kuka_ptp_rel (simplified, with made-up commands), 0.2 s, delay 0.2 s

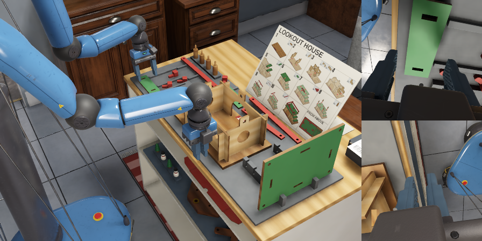R joints -12 24 72 0 -96 69, 570 -116 146, 0 0 -100, -84 -54 0, 17. L joints 46 -1 91 10 -92 75, 345 436 69, 9 -14 -99, 86 52 1, 66. Torso joints 820. Base. Camera 579 -1036 1063, -5 76 -65, 100 3 -5

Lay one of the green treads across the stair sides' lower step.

R: PTP_REL {A1 0.00, A2 0.08, A3 -0.15, A4 0.00, A5 0.06, A6 0.00}
L: PTP_REL {A1 -0.06, A2 0.13, A3 -0.60, A4 -0.01, A5 0.45, A6 -0.01}
